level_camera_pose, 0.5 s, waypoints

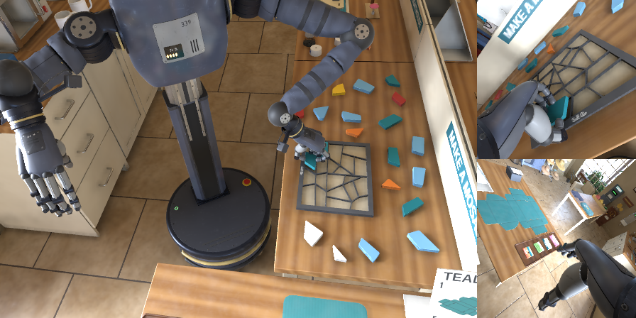R -394 573 440, 0 100 0, 36 0 -93, 96, tips 15 -12 123, 21 106 124, 4 106 125, -13 107 122, -28 104 102. L 149 952 771, -2 100 7, -98 -3 18, 19, tips 17 -23 107, 17 -69 108, 6 -45 63, -10 -43 56, -22 -41 51. Base. Camera 978, -7 76 64, 100 9 0
R401643360500600500536500407096t500500500i500500500m500500500r500500500l500500500 L537738443498600507402497518019t500500500i500500500m500500500r500500500l500500500 B500500500

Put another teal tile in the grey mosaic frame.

L537741443498600507402497519004t500494498i501507498m500500501r500501500l501501501
